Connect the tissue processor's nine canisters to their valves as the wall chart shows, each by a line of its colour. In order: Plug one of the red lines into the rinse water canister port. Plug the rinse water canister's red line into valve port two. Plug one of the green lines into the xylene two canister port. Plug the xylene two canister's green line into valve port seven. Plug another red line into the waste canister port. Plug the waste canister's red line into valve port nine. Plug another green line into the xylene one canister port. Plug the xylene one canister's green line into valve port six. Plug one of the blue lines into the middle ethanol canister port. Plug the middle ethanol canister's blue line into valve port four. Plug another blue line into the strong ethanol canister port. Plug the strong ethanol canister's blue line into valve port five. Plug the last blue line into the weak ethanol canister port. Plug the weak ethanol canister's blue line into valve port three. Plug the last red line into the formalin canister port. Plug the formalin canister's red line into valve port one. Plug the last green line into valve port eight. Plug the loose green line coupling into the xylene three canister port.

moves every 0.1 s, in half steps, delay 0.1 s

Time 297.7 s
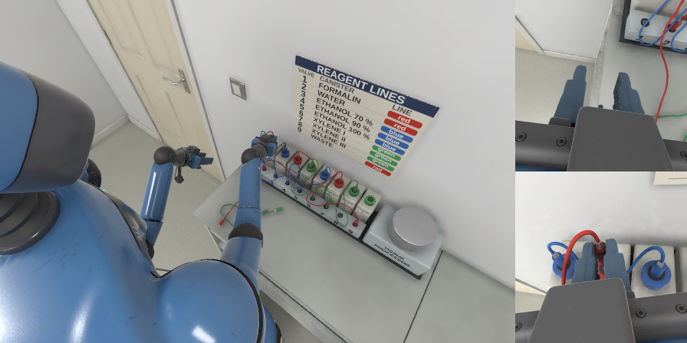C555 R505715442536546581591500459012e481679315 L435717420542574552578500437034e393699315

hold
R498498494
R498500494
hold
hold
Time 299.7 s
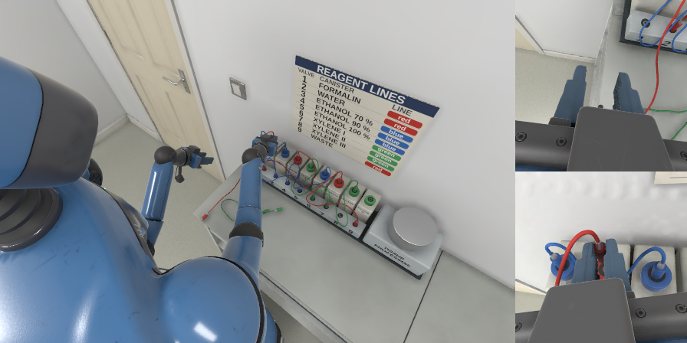C555 R505716441536546581591500459012e481679315 L435717420542574552578500437034e393699315

R500500500
hold
hold
hold
hold
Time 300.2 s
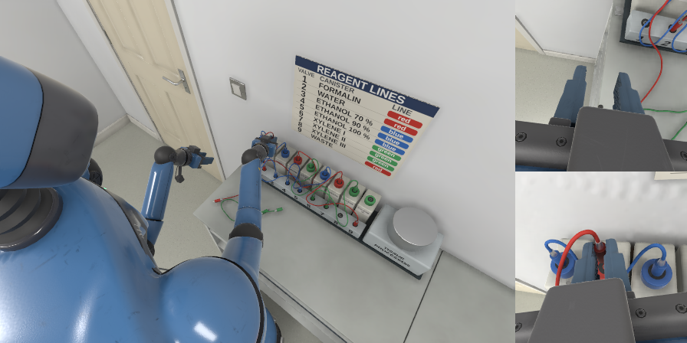C555 R505716442536547581591500459012e481679315 L435717420542574552578500437034e393699315

R499508498504500499500
R499516498508500497500
R497520499507500495500
R497518499
R499516498500500500500
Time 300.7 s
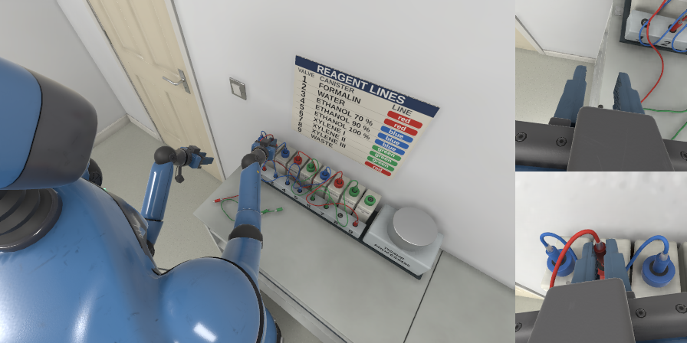C555 R504720441537542583591499459012e480680314 L435717420542574552578500437034e393699315

R500516500
R500520500496500501500
R499532498492500503500
R499546498491500505500
R501558496
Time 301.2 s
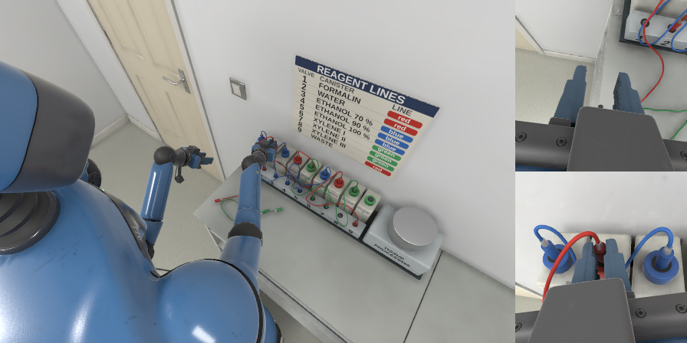C555 R504722441537543582591500459012e481678316 L435717419542574552578500437034e393699315

R501558496489500504500
R501550496
R501536496491500503500
R501518496494500502500
R501506496498500501500
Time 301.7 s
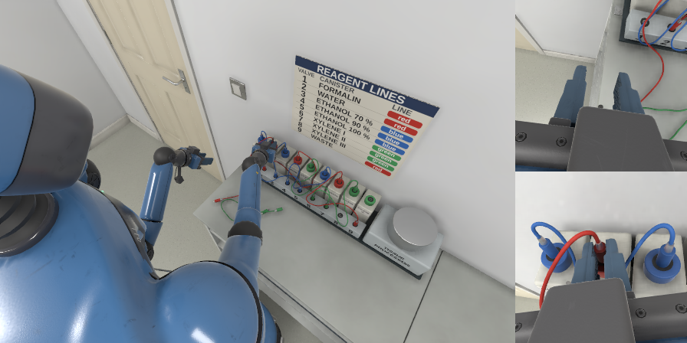C555 R504723441537543583591500459012e481679316 L435717419542574552578500437034e393699315

R499496498500500500500
R499494498
R499492498
hold
R499492498502500499500
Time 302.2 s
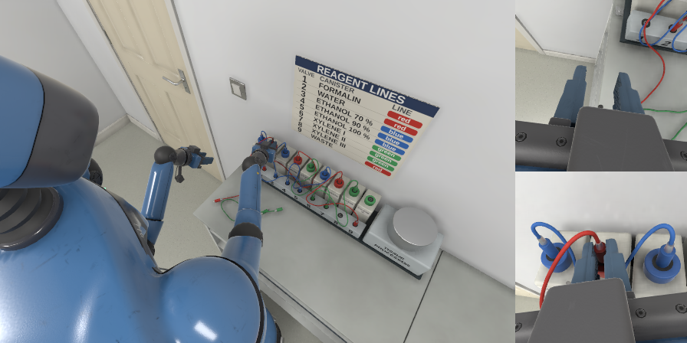C555 R504723442537543582591500459012e481679315 L435717420542574552578500437034e393699315

hold
hold
R499492498502500499522
hold
hold
hold
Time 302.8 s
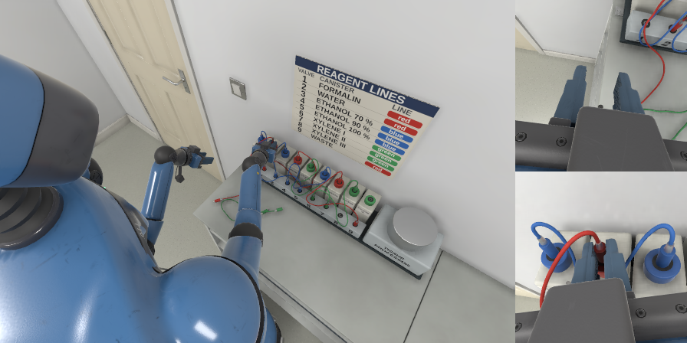C555 R504722442537542583591500459021e481679315 L435717420542574552578500437034e393699315

hold
hold
R499502496 L500502500499500503503
R491500480 L502510495496504512500
R481494460 L504522488491508522506
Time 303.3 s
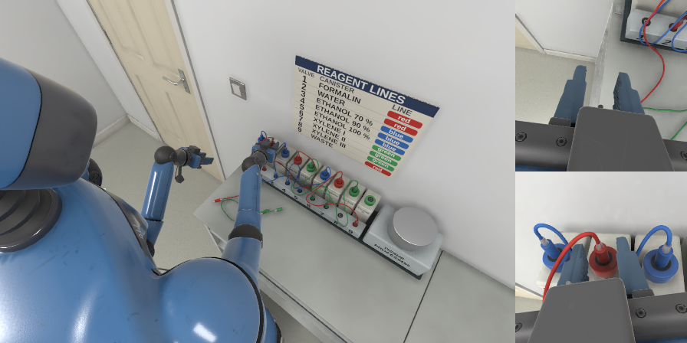C555 R504722440537542583591500459034e480681312 L435718419540576551577502436034e393699316

R471488432 L504536477486514537500
R466484412 L504546469481518547510
R471486398498500501500 L505552466475522554500
R485486393496502501500 L507556466472526557504
R517492394495504504500 L507558466467528557500
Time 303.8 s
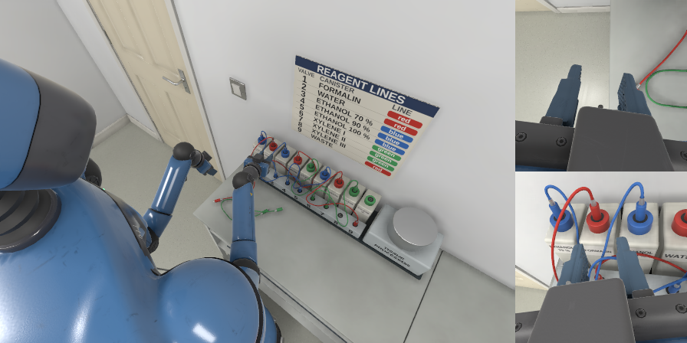C555 R496718419537543583591500459034e478692293 L436729412513594532562518424048e395700324

R548496398493506505500 L507560466465526555504
R564500402491506505500 L508558463463526552500
R569500403489506506500 L507558461462526548500
R569500403489508506500 L504556458467522538500
R570500405489508506500 L503554454475516526500
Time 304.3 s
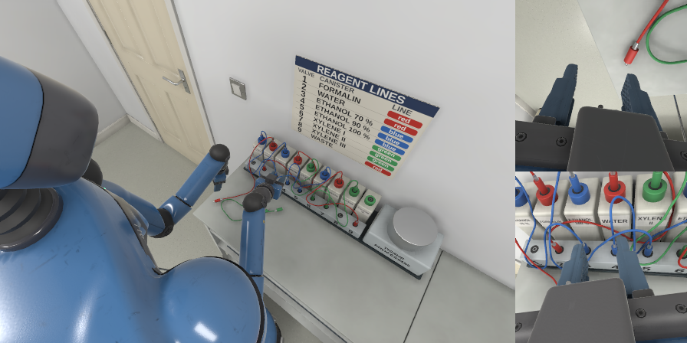C555 R510717391538551577589501455034e480699269 L438746403469595502532512406052e405698338

R570500405489508506500 L500544460484510514500
R569500403491508505500 L500530470492504507500
R569500403491508505500 L498514484495500504500
R570500405489508506500 L500504494498500501500
R570500405489508506500
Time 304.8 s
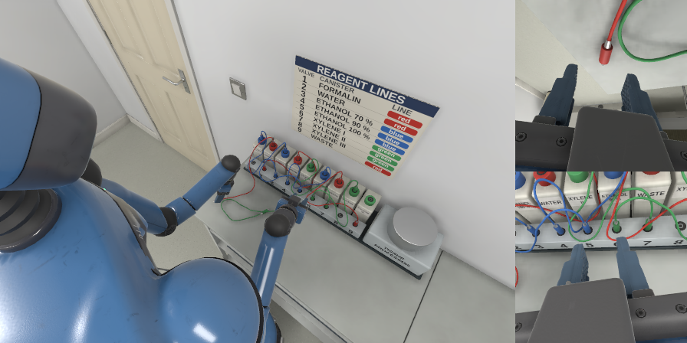C555 R530717362539561569586502449034e476699251 L438754394459591493525504403052e408698339

R570500405491510505500
R570502405491510503500
R570502405489508504500
R570500405489508504500
R568500405489510504500
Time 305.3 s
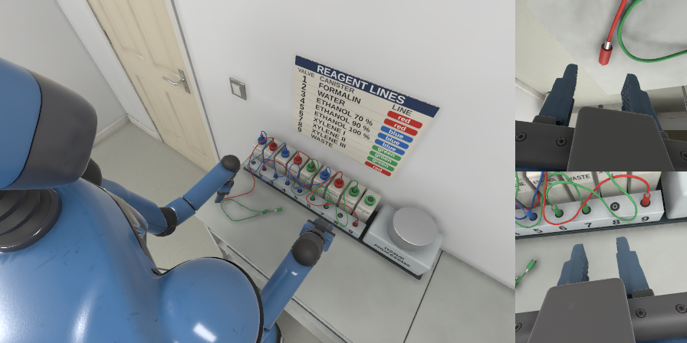C555 R549717336541569560582501443034e469699248 L438754394459591493525504403052e408698339

R565500408491510505500
R560500419491508505500
R546500439492506503500
R532500459
R518502479496504499500
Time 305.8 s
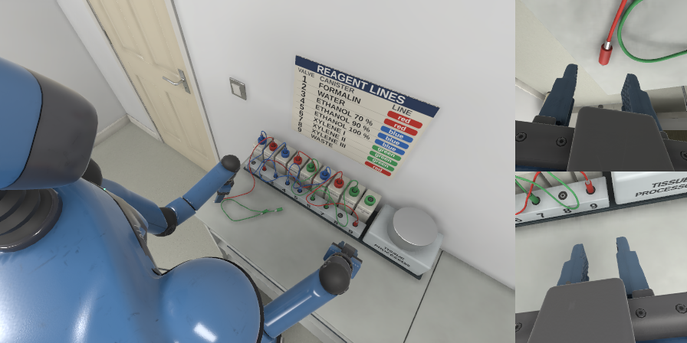C555 R562717318541574554579501438034e469699252 L438754395459591493525504403052e408698339

hold
R500500500
R500500500500500500500
hold
L500502500500500500475
L500516500495498504500
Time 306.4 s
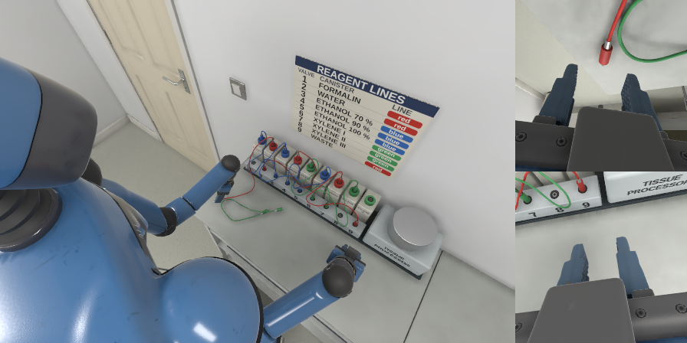C555 R563717316542574552578500437034e470699253 L438755395459591493525504403052e408698339

L500528500492496507500
L500522500
L500510500498500501500
L500512500496500501500
L499522498497498503500
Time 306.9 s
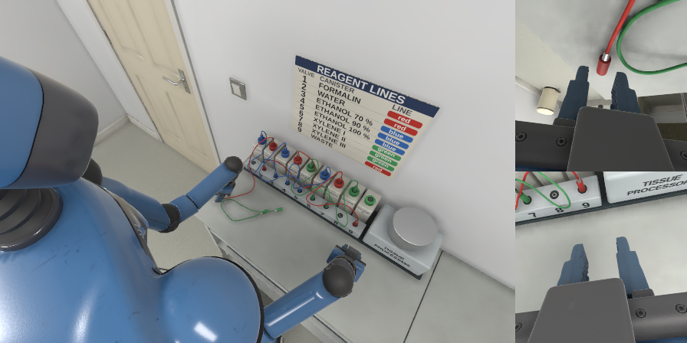C555 R563717316542574552578500437034e470699253 L438759395456589489527501404027e411697343

L499526498
L500524500500500500491
L500514500
hold
hold
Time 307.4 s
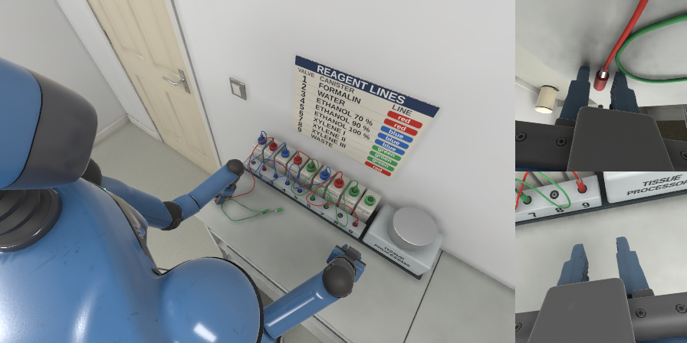C555 R563717316542574552578500437034e470699253 L438764394455588487527500404019e412696344

L500504500500500500483
hold
hold
hold
hold
L498482501503500497500
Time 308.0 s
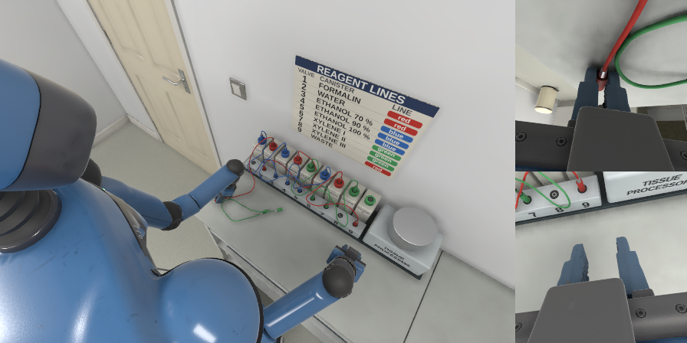C555 R563717316542574552578500437034e470699253 L438764394455588487527500404012e412696344

L500456500507498491500
L503426503516496479500
L506406506525492470500
L513398512533488456500
L518400519538486446500
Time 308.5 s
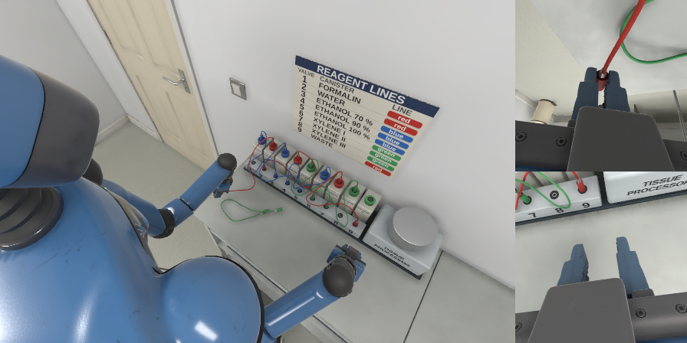C555 R563717316542574552578500437034e470699253 L440747396473596500532509406012e402699334

L523406523540486439500
L527416528539484437500
L535434538537484433500
L546456549537486431500
L559488562533488433500
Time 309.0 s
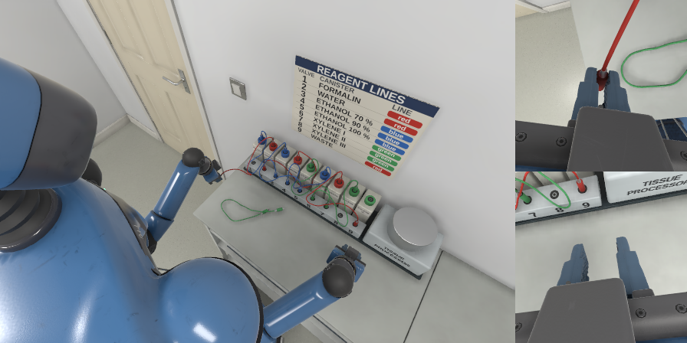C555 R563717316542574552578500437034e470699253 L447726404527590534553516417012e391699318

L567520574530490436500
L569542579524492444500
L567554578521494452500
L562550571516494462500
L554542561510496475500
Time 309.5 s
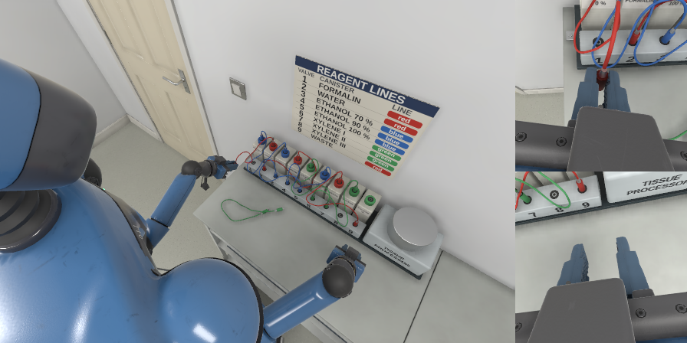C555 R563717316542574552578500437034e470699253 L465734423562555555564503424012e393700321

L554534555505498485500
L554528550
L547520541
L534514528500500500500
L518508515
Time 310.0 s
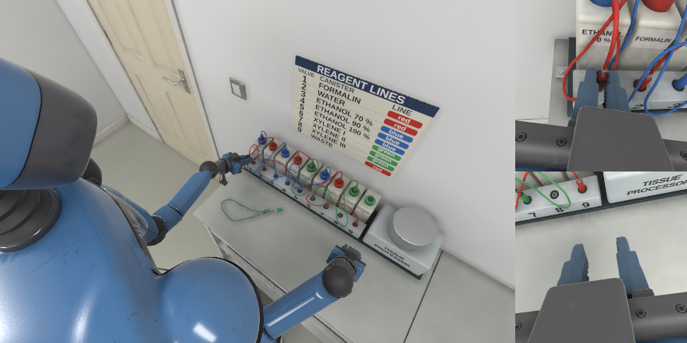C555 R563717316542574552578500437034e470699253 L479741437566547558566500425012e401699335

hold
hold
hold
hold
hold
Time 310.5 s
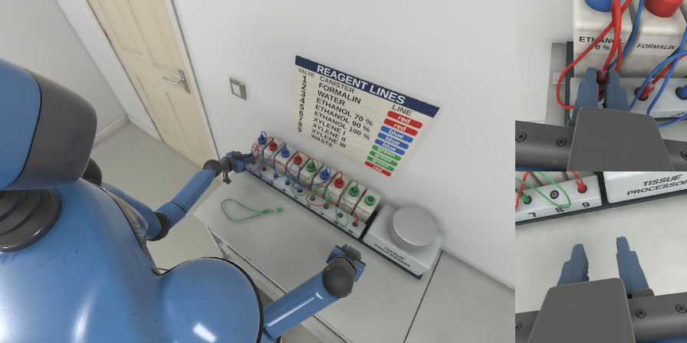C555 R563717316542574552578500437034e470699253 L480742438567547558566500425012e402699336

hold
hold
L500506500
L499514498
L499516498
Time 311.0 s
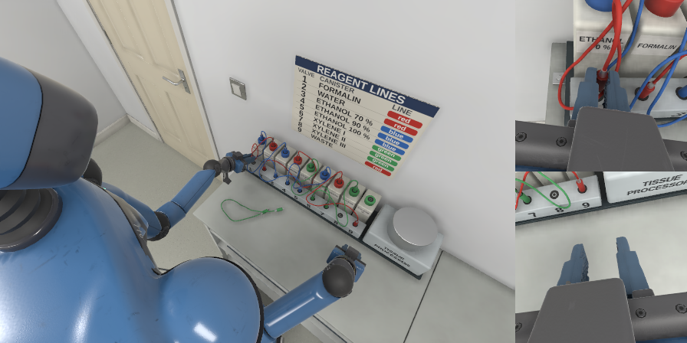C555 R563717316542574552578500437034e470699253 L480742438567547558566500425012e402699336

L500518500
L501518502
L500518500
L500520500499500503500
L500532500496500506500
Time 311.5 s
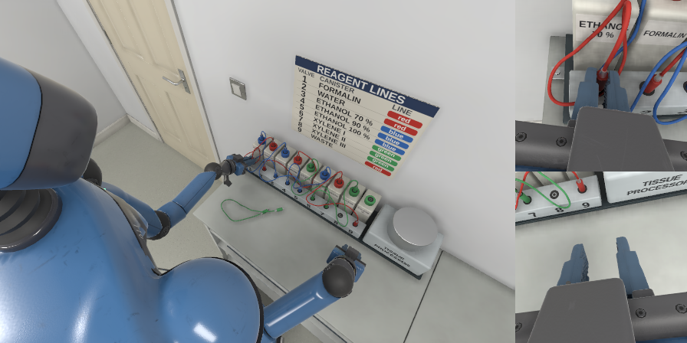C555 R563717316542574552578500437034e470699253 L480747438567547558566500425012e402699337

L498546501494500506500
L497560499492500507500
L497562499491500510500
L497556499
L497536499492502507500
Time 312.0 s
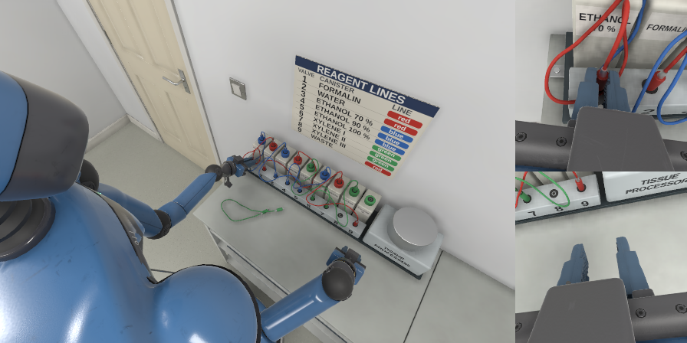C555 R563717315542574553578500437034e470699253 L480749438566546559566501425012e403698339

L499518498495502504500
L499506498496500501500
L500496500500500500500
L500494500
hold
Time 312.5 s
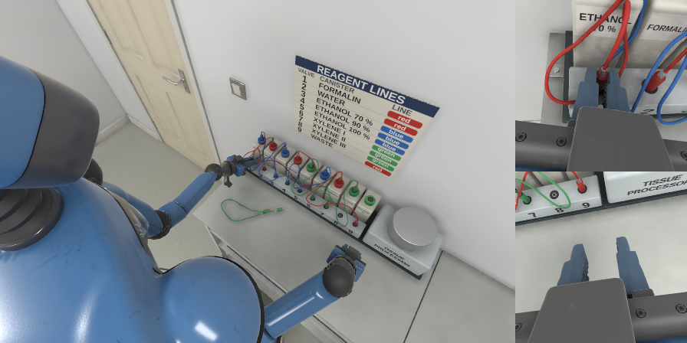C555 R563717317542574552578500437034e470699253 L480749438567547558566500425012e402699337

R499498498
L498494501501500497500
hold
hold
L500496500
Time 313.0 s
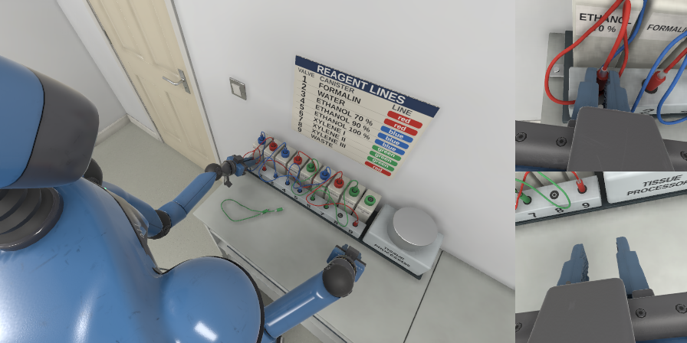C555 R563717316542574552578500437034e470699253 L480749438567547558565500424012e402699337

L500498500500500500510
L500500500500500500509
hold
hold
hold
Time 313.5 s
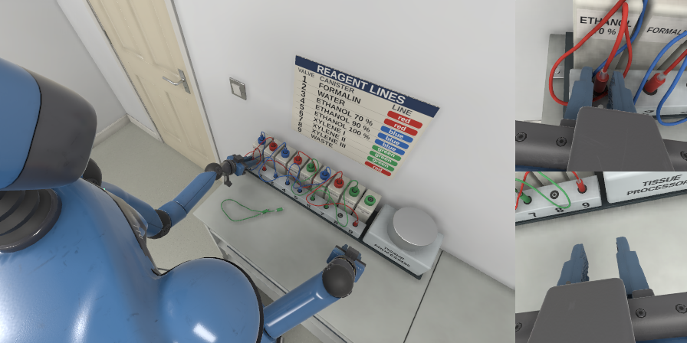C555 R563717316542574552578500437034e470699253 L480748438567547558565500424022e403698338

L499504496
L497506497
L503504503
L512504509
L515504512
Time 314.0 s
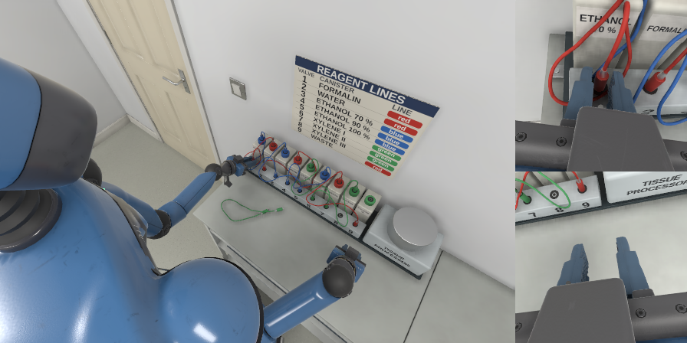C555 R563717316542574552578500437034e470699253 L481748438567547558565500424021e403698339

L513504512
L510504509
L503504503
L494502494
L487500488
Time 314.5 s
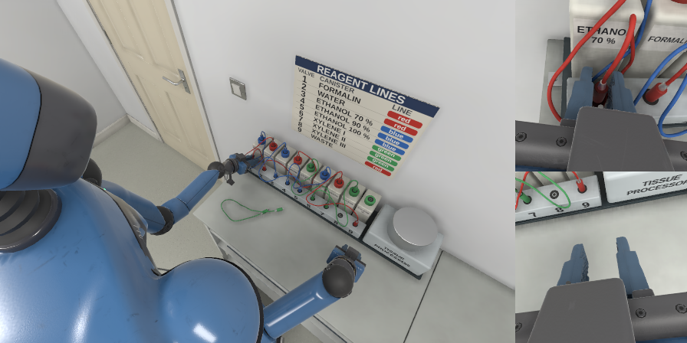C555 R563717316542574552578500437034e470699253 L483748440567547558566500424021e404698341

L487498488
L488498491
hold
hold
L500500500500500500479
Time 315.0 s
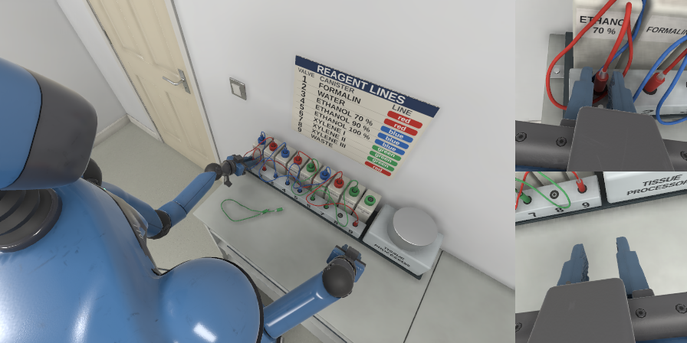C555 R563717316542574552578500437034e470699253 L480748438567547558565500424021e402699338

hold
hold
hold
hold
hold
hold
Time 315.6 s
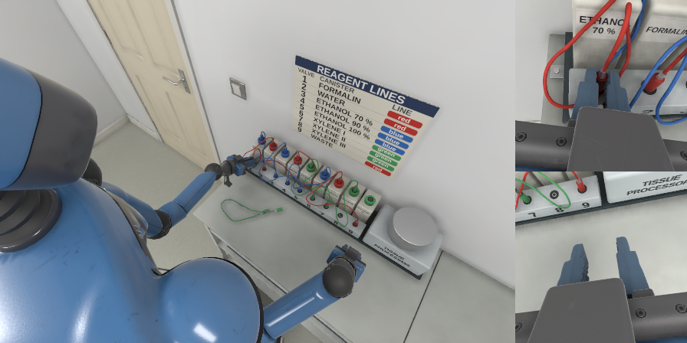C555 R563717316542574552578500437034e470699253 L480748438567547558565500424012e402699338

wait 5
L497510499499500503500
L497520497498500505500
L495536498494500506500
L495552498493500509500
L495556498491500510500
L497552497
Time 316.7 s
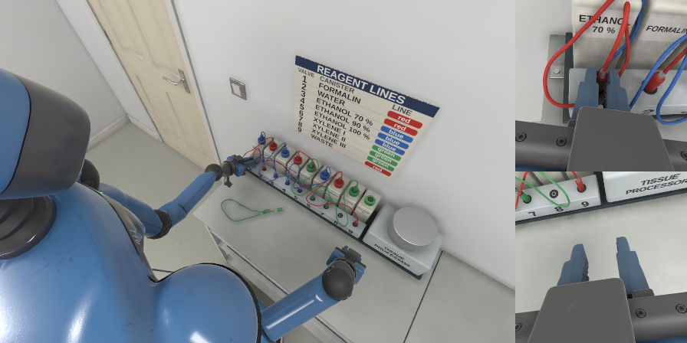C555 R563717315542574553578500437034e470699253 L480748438567546559566501425012e403698339

L497536499492500507500
L497518499495500504500
L497506499497500503500
L497496499500500500500
L498494501
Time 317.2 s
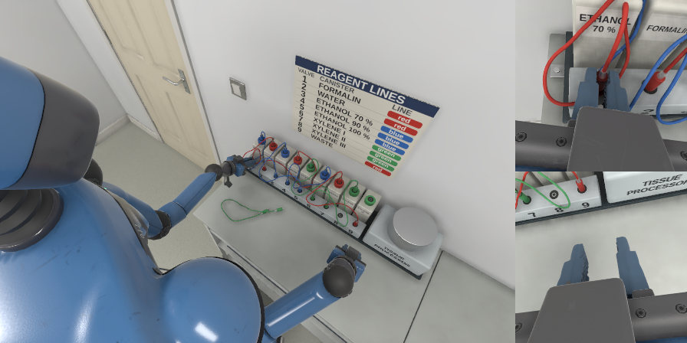C555 R563717316542574552578500437034e470699253 L480748438567547558566500425012e402699337

hold
hold
hold
L497494499500500500522
hold
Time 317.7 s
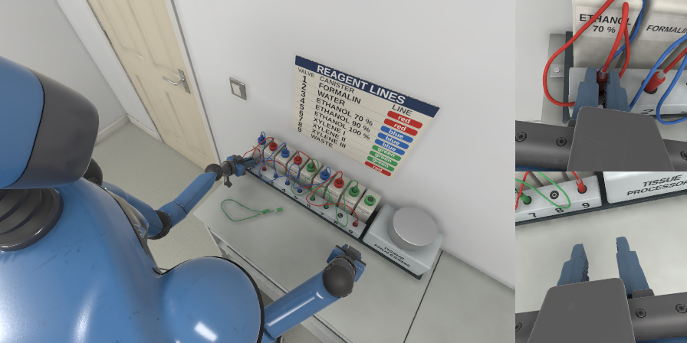C555 R563717316542574552578500437034e470699253 L480748438567547558566500425012e402699337

hold
hold
L497496499
hold
R499502503 L500498500
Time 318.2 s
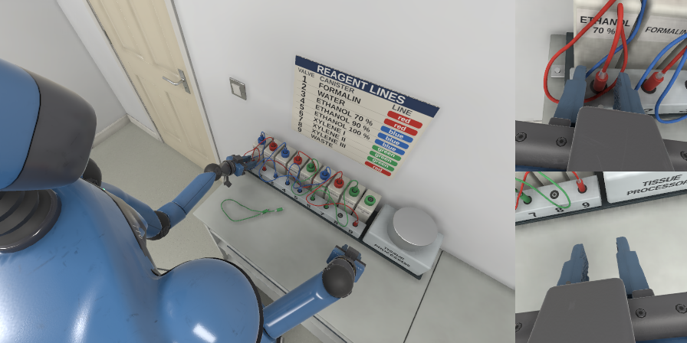C555 R563717316542574552578500437034e470699253 L480747437567547558566500425034e402699337

R490506512494492494500 L488484491
R478512523484480486503 L475466479
R464518536473468478500 L460442466
R451524547464458472505 L450424456
R445528554461452469500 L434420454497498503500
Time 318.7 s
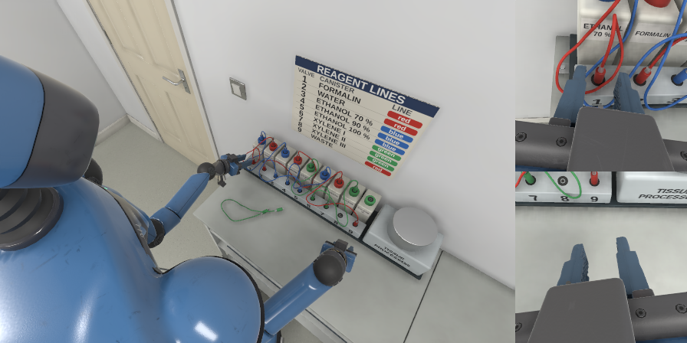C555 R556721324543577547588477459039e470699250 L472736431566547558566500425034e396700326

R444530557459448468500 L422426456492496507500
R445532558457446471500 L409442465484490514500
R445532560458446473504 L397456475478486521500
R443532561458446473500 L395466481477484523500
R443530561457444475500 L402472482476484522500
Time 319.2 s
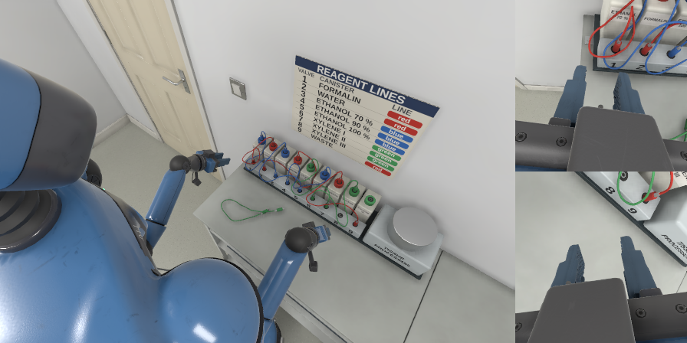C555 R540730340544582537582447520043e475699251 L446720422553564556573499432034e392699314

R443530559456444478500 L423478487481486518500
R443530559456444480504 L449486493488490513500
R443530559456444480500 L475494496
R445530558457442482500 L494498500
R445532558458442483500
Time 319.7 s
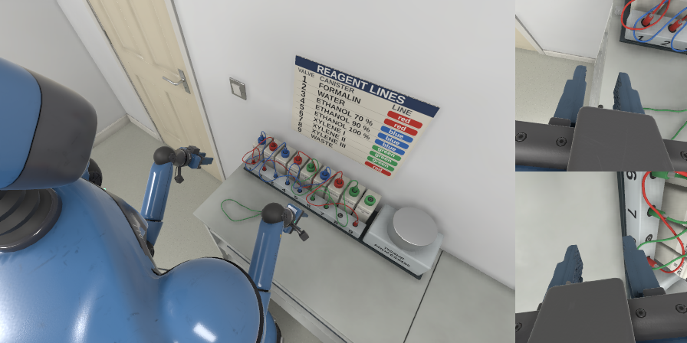C555 R525738357545586525543455578047e481699265 L434717419542574552578500437034e393699315

R445530558457442486504
R445530558457442488500
R447532560457444488500
R457538558462450490500
R471542555470458494500
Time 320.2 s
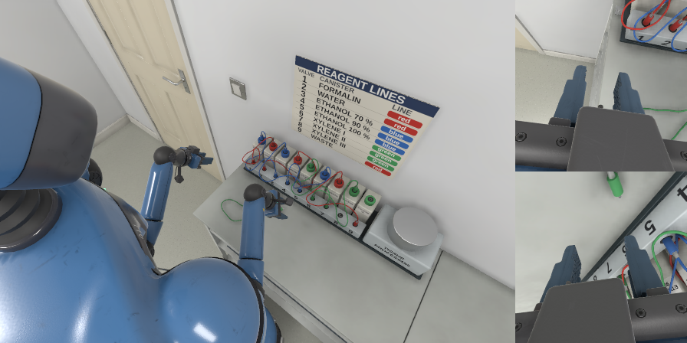C555 R511748373546588514491489599051e480695285 L434717420542574552578500437034e393699315

R487540545480472497500
R496530531489484500500
R499516515496492499500
hold
hold
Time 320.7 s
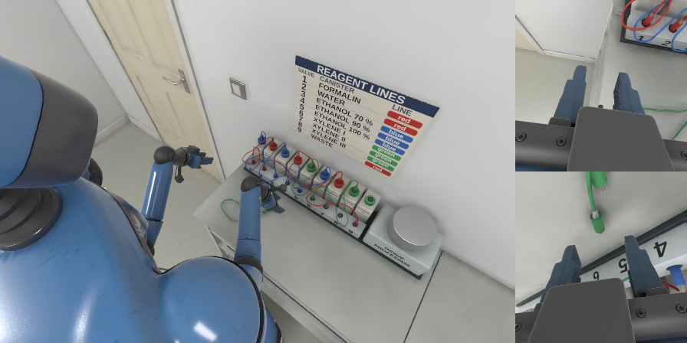C555 R509755380546588511476501597051e480692295 L434717420542574552578500437034e393699315

hold
R497516499501500502483
R497534499501498502500
R499536498500498500500
R499532498
